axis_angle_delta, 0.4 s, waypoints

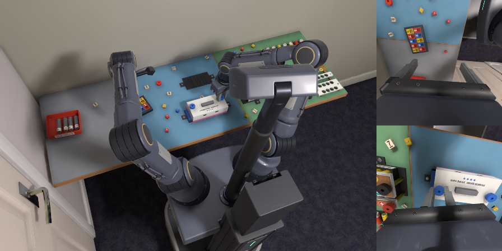R 388 -133 71, 0 0 -100, -25 97 0, 23. L 371 266 230, 0 0 -100, -100 0 0, 110. Base. Camera -326 335 1202, 47 -21 -86, -35 -94 4

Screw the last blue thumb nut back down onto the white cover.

right position: -0.2 0.1 0.0; rotation: 0.01 0.00 -1.00 54.4; gripper: 1.0
left position: 0.0 0.0 0.0; rotation: 0.98 0.20 0.04 0.3
base: -0.1 0.0 0.0
